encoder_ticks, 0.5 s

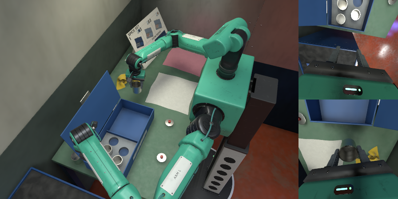R joints 69 30 -74 107 -106 101 -31, 533 -88 1030, -1 -1 -100, 97 24 -1, 55. L joints 109 81 -101 111 -84 96 -60, 483 477 1158, -1 0 -100, -100 0 1, 51. Torso joints 743. Base. Camera 84 794 2135, 24 -57 -78, -93 -37 -1
2834,2385,1208,3260,845,3192,1695,55,3288,2966,899,3306,1089,3144,1367,51,743,0,0,2048

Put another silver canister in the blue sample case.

2863,2215,1162,3167,837,3183,1930,48,3320,2965,863,3307,1093,3138,1367,51,743,0,0,2048
